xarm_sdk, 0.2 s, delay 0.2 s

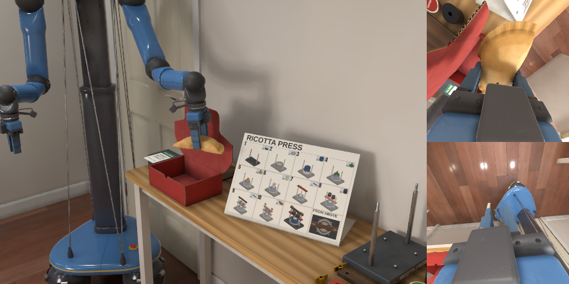R 426 -242 159, 0 1 -100, -77 -64 0, 26. L 603 489 235, 4 9 -100, 93 -38 1, 68. Base. Camera 2238 450 841, -94 5 -35, 5 100 -1
right.set_servo_cartesian([425.9, -242.4, 158.9, -179.8, 0.2, -50.0])
right.set_gripper_position(231)
left.set_servo_cartesian([602.8, 489.1, 234.8, 179.5, -5.5, 67.7])
left.set_gripper_position(617)
base.move(0.0, 0.0, 0.0)

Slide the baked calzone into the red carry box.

right.set_servo_cartesian([425.4, -242.7, 159.0, -179.8, 0.1, -50.0])
left.set_servo_cartesian([564.2, 451.5, 182.6, 180.0, -4.2, 51.0])
left.set_gripper_position(588)
